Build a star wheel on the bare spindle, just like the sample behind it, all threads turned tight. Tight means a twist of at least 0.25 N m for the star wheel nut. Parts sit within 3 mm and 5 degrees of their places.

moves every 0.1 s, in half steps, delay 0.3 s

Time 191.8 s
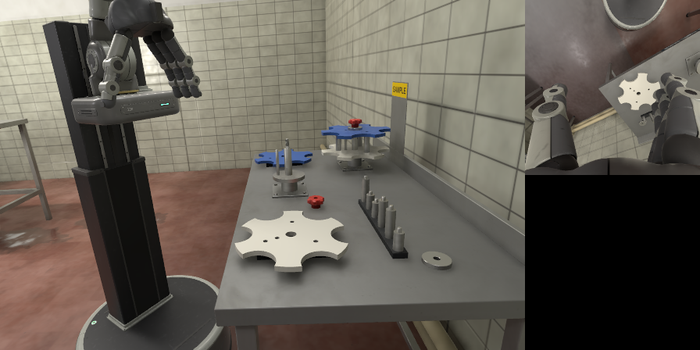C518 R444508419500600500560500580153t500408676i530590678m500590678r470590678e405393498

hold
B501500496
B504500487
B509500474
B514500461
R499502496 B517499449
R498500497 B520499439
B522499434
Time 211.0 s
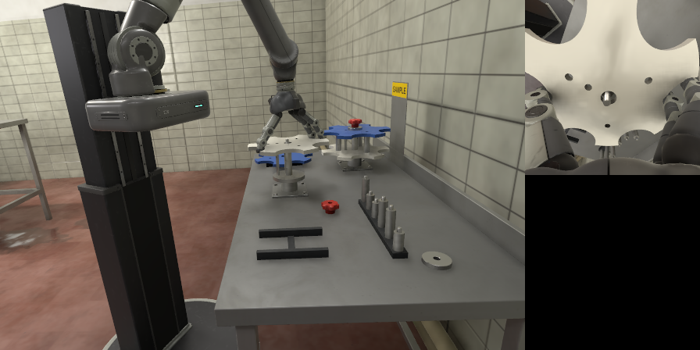C518 R519561518502600500588498547153t500390664i530614663m500596674r470612664e468407508

R499498498
R498498497
R498500497501500502500
R498500497i500493504m500484506
R498506497
R497516500
R498526501
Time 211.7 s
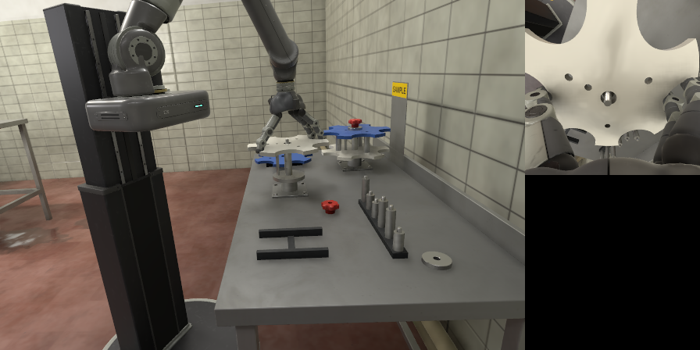C518 R519562517501600501588498547153t500390664i530614663m500595674r470612664e468407507

R500532500
R502542499
R499550498
R500552500
R500548500
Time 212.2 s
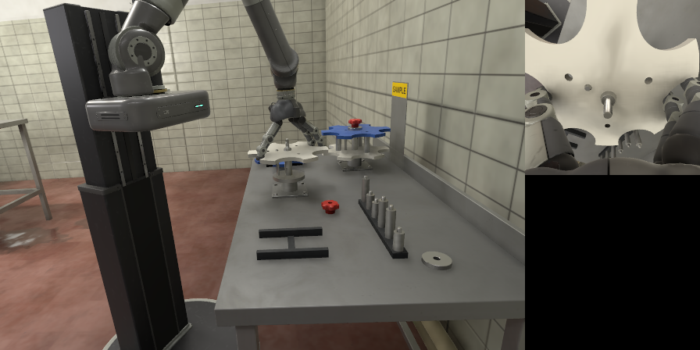C518 R518569517501600501588499547153t500390664i530614663m500595674r470612664e473411508

R499538498
R499524498
R500508500
Rt500517508m500483506
hold
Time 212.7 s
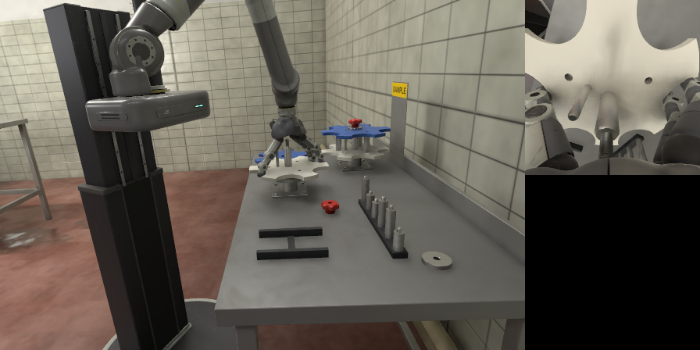C518 R518582517501600501588499547153t500390664i530614663m500595674r470612664e483420510

R499500498
R499502498t500513507i500495503m500487505r500494503
Rt500504503i500499501m500496502r500498501
Rt500499500i500501500m500501500r500501500
Rt500498499i500503499m500502499r500503499
Rt500496497m500503498r500505498
R500500500t500493494i500502498m500512491
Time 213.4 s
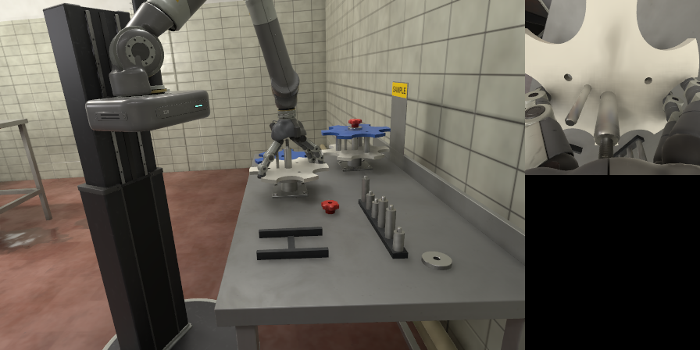C518 R519583517501600501588499547153t500389663i530614663m500596674r470612664e484421510

R500496500t500493494m500520488r500503498
R500478500t500494495i500501499m500518489
R499454498i500502499m500512493
R497428500t500498498r500501499e446454498
R498416501m500502498
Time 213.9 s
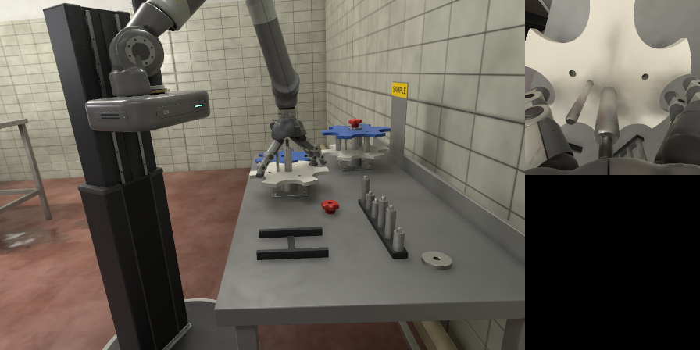C518 R519582517501600501588499547153t500384659i530617661m500606668r470617661e483421510

R498426501t500499499
R500448500
R500474500
R500492500
hold
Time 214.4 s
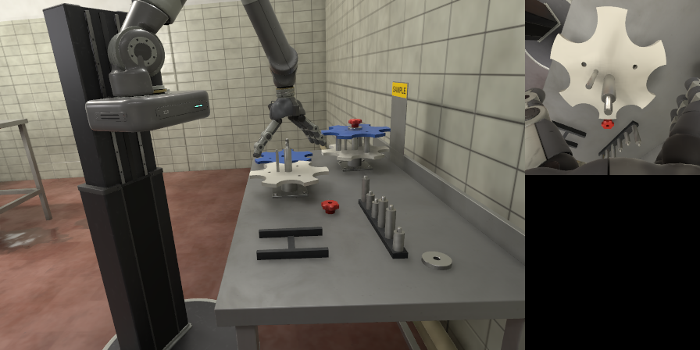C518 R518563517502600501588498547153t500381656i530619660m500618661r470619660e468407507

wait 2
Rt500501501m500500501
Rt500507506i500502499m500493505r500502499
Rt500516514i500503499m500483512r500502500
Rt500523517i500504498m500476515r500505498
Rt500522515i500504498m500479513
